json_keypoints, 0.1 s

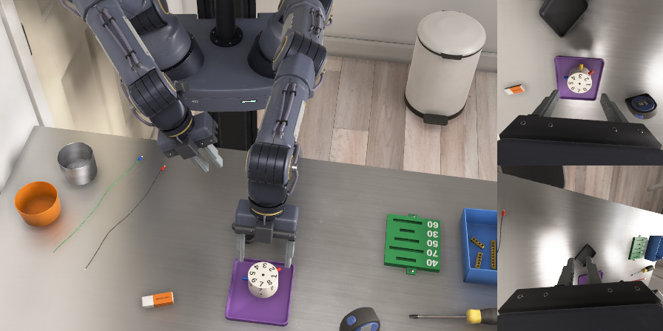R 538 -16 150, 0 43 -90, 0 90 43, 22. L 735 91 102, 24 -4 -97, 16 99 0, 80. Camera 1478 80 1284, -63 -1 -77, 0 100 -2
{"right": {"points": [538.6, -66.7, 258.5, 538.5, -34.3, 141.1, 538.5, 3.3, 158.9]}, "left": {"points": [706.3, 96.0, 218.1, 743.0, 140.4, 101.6, 726.8, 42.0, 101.7]}}

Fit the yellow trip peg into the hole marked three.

{"right": {"points": [538.6, -66.6, 258.6, 538.5, -34.2, 141.2, 538.6, 3.4, 158.9]}, "left": {"points": [697.9, 101.2, 251.7, 734.5, 145.6, 135.1, 718.1, 47.1, 135.3]}}
